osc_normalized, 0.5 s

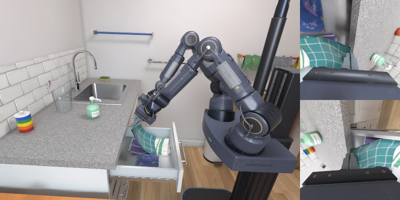R 574 -156 958, 61 17 -77, -79 1 -62, 3. L 575 -22 957, 60 -18 -78, 79 0 61, 3. Base. Camera 484 789 1451, 1 -92 -39, -100 -3 3

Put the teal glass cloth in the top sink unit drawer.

[0.001, -0.001, -0.130, -0.002, 0.034, 0.000, 0.93, -0.002, 0.004, -0.137, 0.005, 0.029, 0.000, 0.93, 0.000, 0.000, 0.000]
